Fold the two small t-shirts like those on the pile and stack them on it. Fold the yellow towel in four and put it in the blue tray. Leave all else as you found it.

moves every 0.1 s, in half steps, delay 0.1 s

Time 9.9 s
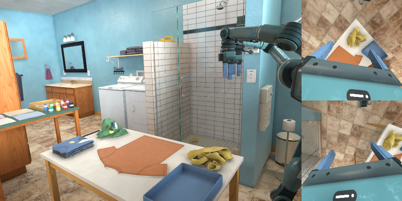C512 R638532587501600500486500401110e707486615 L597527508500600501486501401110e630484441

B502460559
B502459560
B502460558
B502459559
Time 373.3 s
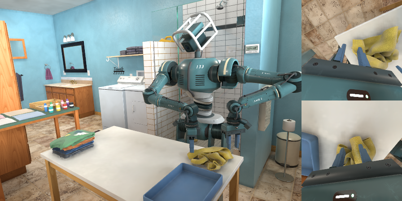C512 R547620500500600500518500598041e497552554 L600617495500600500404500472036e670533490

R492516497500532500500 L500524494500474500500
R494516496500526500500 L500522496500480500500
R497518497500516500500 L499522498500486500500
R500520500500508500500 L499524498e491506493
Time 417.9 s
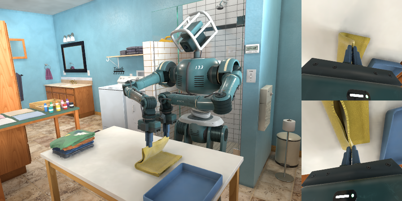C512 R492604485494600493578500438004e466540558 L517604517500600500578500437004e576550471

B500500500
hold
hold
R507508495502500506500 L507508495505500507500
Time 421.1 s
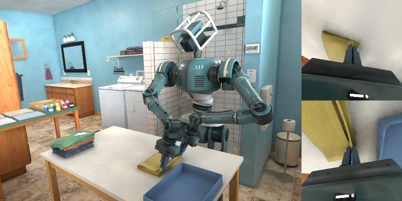C512 R507628473476597503575521437004e497551539 L532627505457590503567534434003e620563467

R501498497 L506502498
R505498496 L509498494
R507496495 L510496494
R507498495500500500510 L509496494499500498510
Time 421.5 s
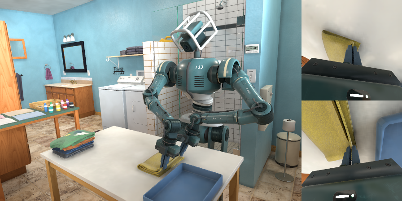C512 R508627473476597503575521437004e497551539 L533626505458591503568533434003e621562467

R505498496500500500504 L507496495500500500506
R505498496499500498505 L505496496500500500504
R505498496 L505496496
R505498496500500500507 L503496497500500500509
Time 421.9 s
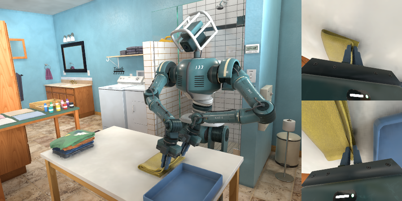C512 R509627472476597503575520437012e498551538 L535626503458591502568533434011e622561466

R506498498 L503498497
L504498499
R501500497
hold
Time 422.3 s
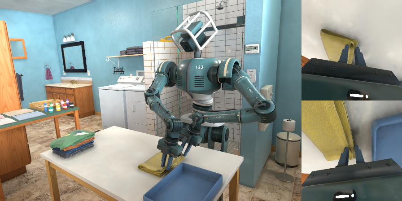C512 R510626472476597504575520437019e499551538 L535625503458591502568533434020e623561466

R504496499 L503496497
R504492499500500500503 L507492495500500500503
R505486496 L508486493
R505480496 L506482493499500498503
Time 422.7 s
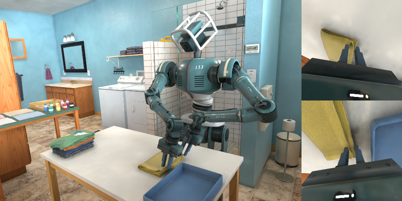C512 R510626471476597503575520437022e500551537 L536624502458591502568533434022e624560466

R498472501499494496500e475480502 L503478497496498495500
R485464506496490491500 L500474500494498491504
R471454514495488487500 L495468504494496490500
R463446519495486487503 L491464506493496488504
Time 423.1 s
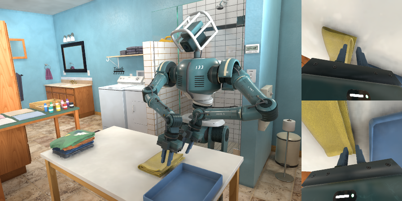C512 R510620471479598501578517439022e495547538 L537619501461592500569529434029e623558465

R457444526495486487500 L490466506490496487500
R452446530496486489500 L487470505491496488503
R449454540497484493500 L484480504494496490500e451490496
R447460549499480496500 L480486504496498491500
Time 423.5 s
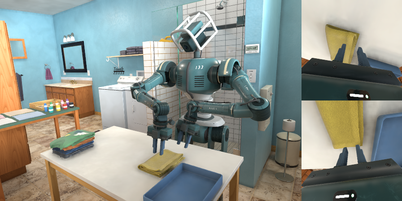C512 R501608476489599496585507447025e478542547 L535612503469595493573519435036e614557463

R441466562498478501500e430472567 L474490504497498493500
R437468573499478503503 L467492504495498493505
R435472580499478503500 L462494502495498493500
R434476583499478503500 L460494501498500494500
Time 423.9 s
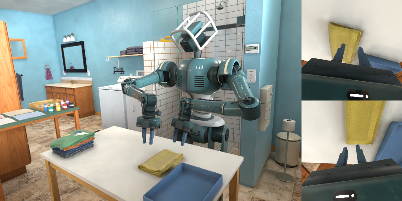C512 R488600489490599492592506461026e463537561 L530610504475596490576513436041e603556464

R437478584501480504500 L460494501498500494500
R437478585501482504500 L457494500496498495504
R435478586499480503500e466480602 L457496500498498494500
R435480586499480503500e473474604 L458496502498498494500
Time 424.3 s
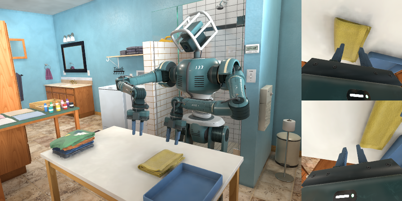C512 R475595507490599490597508475028e452534582 L521608504480597487577508436045e592555466

R438480587501480504500 L457496500496498495500
R440482587501478504500 L457496500496498495505
R443482577499476503500 L461496499498500494500
R454484564499478503500 L470498499498500494500
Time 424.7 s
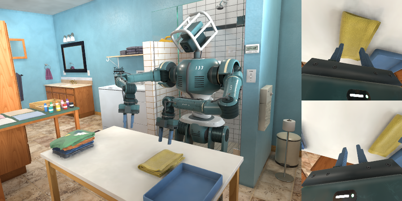C512 R461591526489599488599510491028e447529605 L511608504484598485578503437050e582554469

R472490537501486502500 L483498500e478488509
hold
L499500498
hold
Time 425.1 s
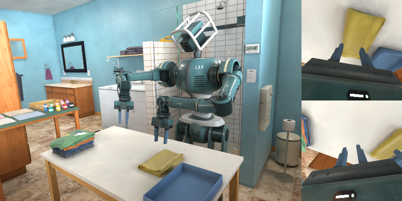C512 R455589535490599486599511502028e448528616 L507607504487598484578500437050e577552471

L498502501499500498500
L493510499496498495500
R500500500 L484518498493498494500
L478522498493498492500
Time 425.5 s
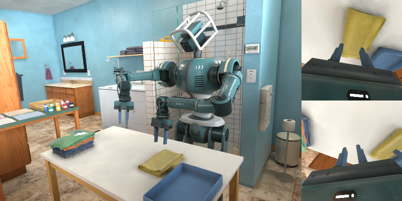C512 R455589535490599487599511502028e448528616 L506608504488598483578498438050e576553472

L475524497492498490500
L475528497492498490500
L476530499493496492500
L480528499494496491500
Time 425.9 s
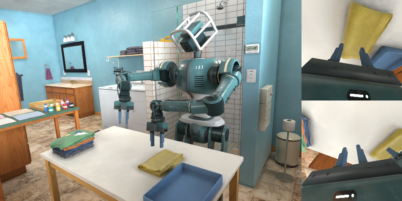C512 R455589535490599487599511501028e448528616 L501614503495597477579490439050e569554478

L484526498494498491500
L490526497493500494500
L496526500
L498528501497500497500
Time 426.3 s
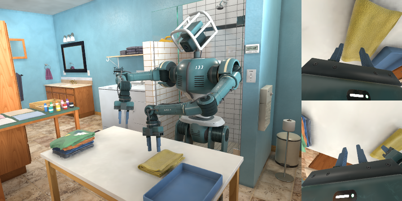C512 R455589535490599487599511501028e448528616 L498619503502596473579482441050e563555484

L497528499497498497500
L496526500497498497500
L498524501499498496500
L498522501499500496500
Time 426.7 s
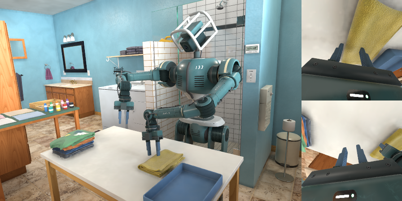C512 R455589535490599487599511501028e448528616 L497625503504595470579479442050e562558487

L497518499497500497500
hold
L500502500
hold
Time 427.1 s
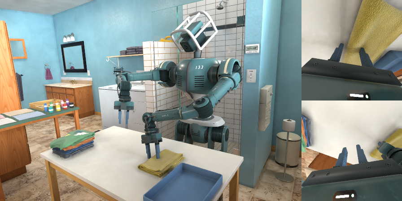C512 R455589535490599487599511501028e448528616 L497629503506595469579476443050e560559490

hold
L502500499
L505500496500500500494
L507500495
L505500496500500500490
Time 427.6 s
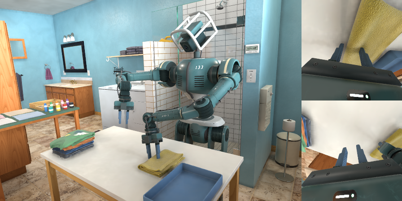C512 R455589535490599487599511501028e448528616 L498629502506595469579476443044e561559489

L505500496
L505500496500500500494
L505500496
L505500496500500500494
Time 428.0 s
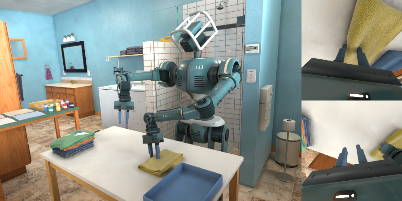C512 R455589535490599487599511501028e448528616 L499629502506595469579476443033e562559488

L505500496
L507500495500500500494
L506500493e505494491
L506500493e503494492
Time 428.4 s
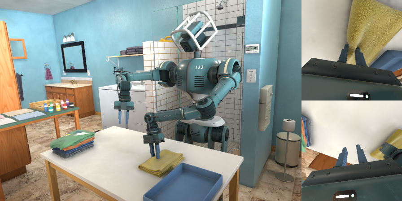C512 R455589535490599487599511501028e448528616 L500629501506595469579476443022e563559487

Le502496495
L504502499
hold
L502502499500500500490
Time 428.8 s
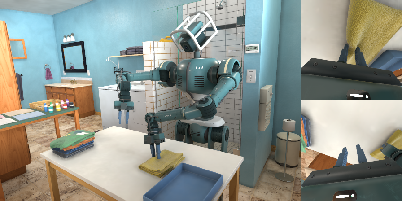C512 R455589535490599487599511501028e448528616 L501628500506595469579476443022e563558486

L500502500500500500490
L500502500500500500491
L499502498500500500493
L499502498500500500494
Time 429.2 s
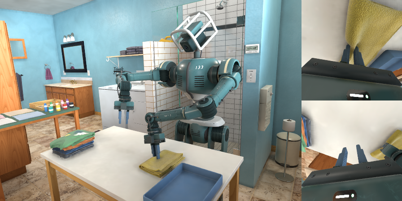C512 R455589535490599487599511501028e448528616 L501628500506595469579476443013e563558485

L498502501500500500494
L498502501500500500494
hold
hold
L500488500
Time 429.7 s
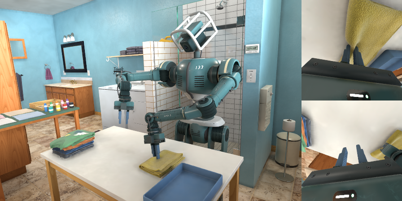C512 R455589535490599487599511501028e448528616 L501628500507595469579476443011e563558486

L501474497
L505462496
L505458496
L505456496
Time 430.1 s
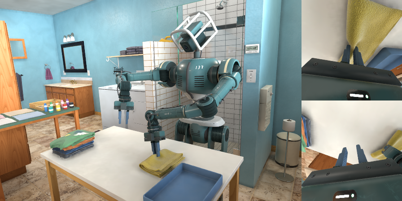C512 R455589535490599487599511501028e448528616 L501624500506595469579476443011e564556484

L507456495
L508454493503500503500
L509454490505500507500
L513454484507502506500e526476468
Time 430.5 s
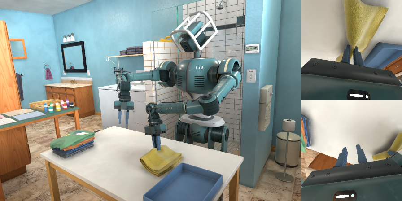C512 R455589535490599487599511501028e448528616 L503614499505595469579477443011e566553480

L514452481507502506500e528474467
L515454479506502509500e530478468
L516456476505502507500
L516462476507502506500
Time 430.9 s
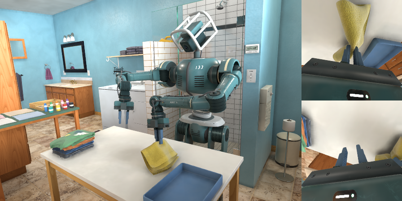C512 R455589535490599487599511501028e448528616 L506604495500596473579484441011e572548473

L516466474507502506500
L514470466505502507500
L513474458505502507500
L509476447505500507500
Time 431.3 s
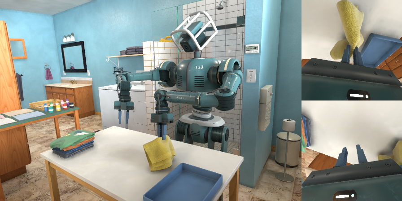C512 R455589535490599487599511501028e448528616 L509596489495597478579490439011e580545467

L504476440505500507500
L502476430505502507500
L500478425505502507500
L498480421504502505500
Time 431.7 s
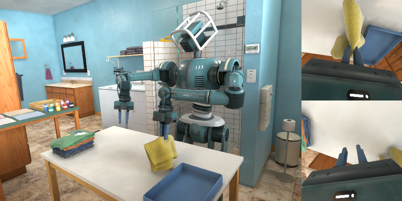C512 R455589535490599487599511501028e448528616 L510591476490598481578496438011e588542463

L497482422504502505500
L497484428505502507500e518484491
L497486432503500507500
L499490438503500507500
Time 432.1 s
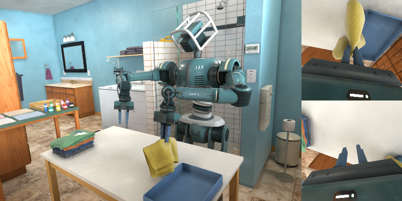C512 R455589535490599487599511501028e448528616 L510588460486598485577502437011e593540461

L501494448505502507500
L501498459504502505500
L502502467503500503500
L502502473501500504500
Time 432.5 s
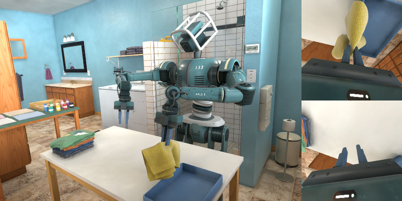C512 R455589535490599487599511501028e448528616 L510586448481598489577507436011e595539460

L503502480501500504500
L502502488
L500500496501500502500
hold
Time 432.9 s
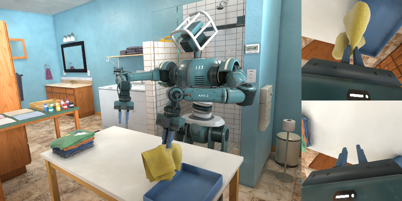C512 R455589535490599487599511501028e448528616 L510587444479597490577510436011e596539460

hold
L499500503
hold
hold
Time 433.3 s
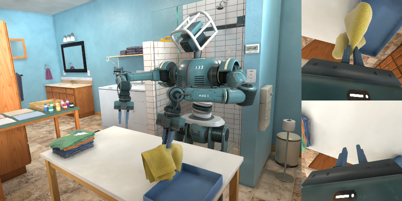C512 R455589535490599487599511501028e448528616 L510587443479597490576510436011e596539460

hold
hold
hold
hold
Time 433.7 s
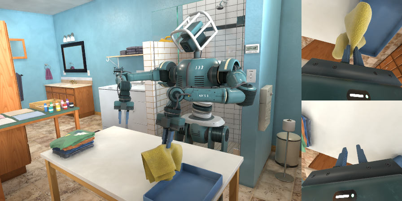C512 R455589535490599487599511501028e448528616 L510587444479597490576510436011e596539460

hold
hold
hold
hold
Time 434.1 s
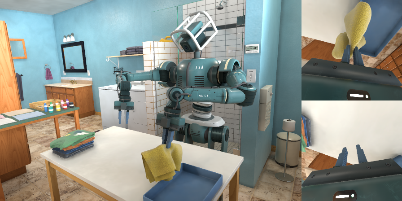C512 R455589535490599487599511501028e448528616 L510587444479597490576510436011e596539460

hold
hold
hold
hold
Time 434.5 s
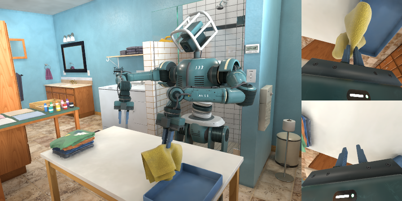C512 R455589535490599487599511501028e448528616 L510587444479597490576510436011e596539460

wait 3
L503508497503502503500
L505518496505502507500
L507524495507502506500
L507526495507502506500
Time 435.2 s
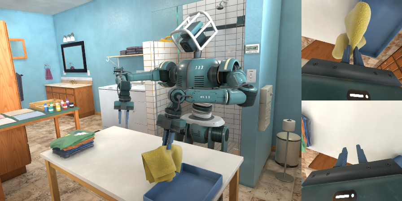C512 R455589535490599487599511501028e448528616 L511588443477597492576513436011e598541460

L508528493505502507500
L510528492506502509500
L512528491506502510500
L515526490508502510500
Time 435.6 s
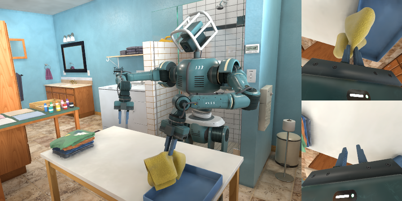C512 R455589535490599487599511501028e448528616 L512594442472596497574520435011e601544460

L516526487509504512500
L519526484509504512500
L521526483508504510500
L523526482508502510500
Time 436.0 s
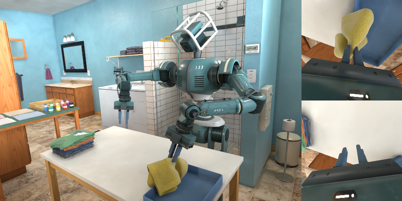C512 R455589535490599487599511501028e448528616 L516600439464593503570530435011e607548460

L521526483509502512500
L521526483509502512500
L521526483506502509500
L521526483505502507500
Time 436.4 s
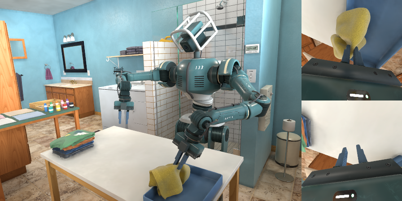C512 R455589535490599487599511501028e448528616 L520606435457590510567539436011e612552461

L523526482505502507500
L523528482506502509500e512506502
L521526483506502509500e510506503
L519526484505502507500
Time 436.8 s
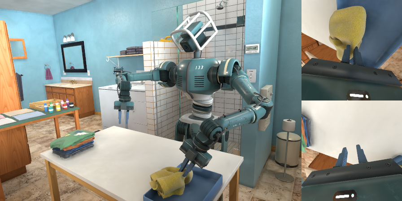C512 R455589535490599487599511501028e448528616 L525611432452587514563545437011e615555462

L518522486505502507500
L515518490505502507500
L509510494
L501502497
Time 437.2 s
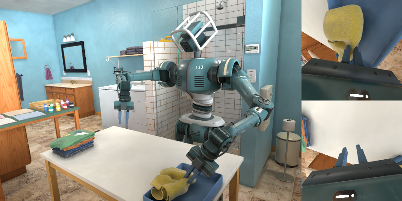C512 R455589535490599487599511501028e448528616 L529616429448583518560551438011e617557463

hold
L500500500
hold
hold
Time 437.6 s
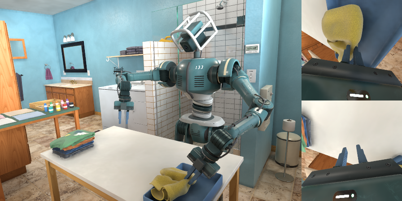C512 R455589535490599487599511501028e448528616 L529617428448583519559551438011e616557464

hold
hold
L507510495499500498500
L513518490498500494500
L518526486496498495500
